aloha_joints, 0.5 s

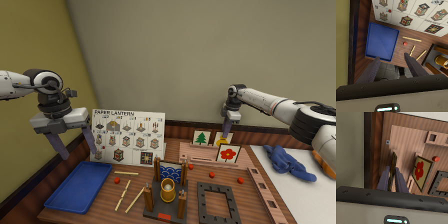R joints 88 43 -94 40 -87 86 -71, 587 -478 918, 0 0 -100, -92 39 0, 18. L joints 119 29 -123 78 -61 80 -140, 540 200 1027, 0 0 -100, 0 -100 0, 80. Torso joints 380. Base. Camera 157 -24 1374, 83 -23 -50, -27 -96 0
[2.076, 0.500, -2.139, 1.363, -1.068, 1.389, -2.452, 0.62, 1.543, 0.754, -1.634, 0.690, -1.520, 1.503, -1.233, 0.14, 0.380, 0.000, 0.000, 0.000]

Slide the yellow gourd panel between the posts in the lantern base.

[2.076, 0.500, -2.139, 1.363, -1.068, 1.389, -2.452, 0.62, 1.543, 0.754, -1.633, 0.690, -1.520, 1.503, -1.239, 0.07, 0.380, 0.000, 0.000, 0.000]
